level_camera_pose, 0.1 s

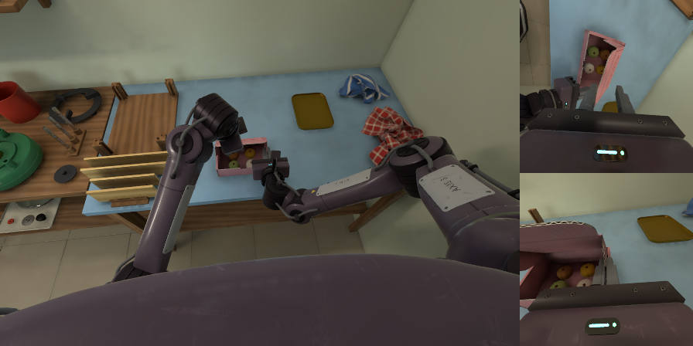R 22 646 455, -10 35 93, 99 1 11, 1. L -73 514 406, 5 89 45, -31 -42 85, 34. Base. Camera 718, 0 87 50, 100 0 0
R506661364490535593599501511001 L482629352505589545469458585034 B500500500

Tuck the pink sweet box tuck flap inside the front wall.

R506661364490534593599501511000 L488630358499593538483463591034
